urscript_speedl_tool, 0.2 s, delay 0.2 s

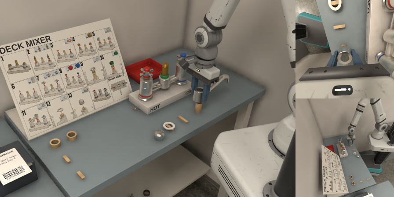R 210 652 987, 0 100 0, -60 1 80, 42. Camera 725, 2 57 82, 100 -4 0

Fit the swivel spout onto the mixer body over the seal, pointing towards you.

speedl(in_tool([0.066, 0.107, -0.122, 0.02, -0.06, 1.34]), a=5)
rq_move(181)
